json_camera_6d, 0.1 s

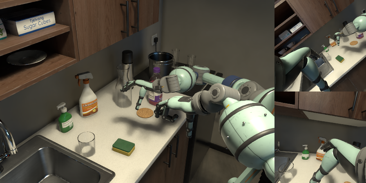R -33 32 1237, -61 72 34, -58 -69 42, 96, tips 15 -12 123, 21 106 124, 4 106 125, -13 107 122. L 117 102 848, -18 77 61, 75 51 -42, 96, tips 15 12 123, 24 -105 124, 6 -106 125, -10 -41 66. Camera 899, 0 -86 -51
{"right": {"position": [-0.033, 0.032, 1.237], "rotation": [-0.540, -0.061, -0.839, -0.581, -0.694, 0.425], "gripper": 0.096, "thumb": [0.015, -0.012, 0.123], "index": [0.021, 0.106, 0.124], "middle": [0.004, 0.106, 0.125], "ring": [-0.013, 0.107, 0.122]}, "left": {"position": [0.117, 0.102, 0.848], "rotation": [0.637, -0.381, 0.670, 0.749, 0.510, -0.423], "gripper": 0.096, "thumb": [0.015, 0.012, 0.123], "index": [0.024, -0.105, 0.124], "middle": [0.006, -0.106, 0.125], "ring": [-0.010, -0.041, 0.066]}}

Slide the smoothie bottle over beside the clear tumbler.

{"right": {"position": [-0.034, 0.049, 1.271], "rotation": [-0.570, -0.189, -0.799, -0.442, -0.749, 0.493], "gripper": 0.096, "thumb": [0.015, -0.012, 0.123], "index": [0.021, 0.106, 0.124], "middle": [0.004, 0.106, 0.125], "ring": [-0.013, 0.107, 0.122]}, "left": {"position": [0.112, 0.103, 0.855], "rotation": [0.725, -0.314, 0.613, 0.657, 0.579, -0.482], "gripper": 0.096, "thumb": [0.015, 0.012, 0.123], "index": [0.023, -0.106, 0.124], "middle": [0.006, -0.106, 0.125], "ring": [-0.010, -0.041, 0.066]}}
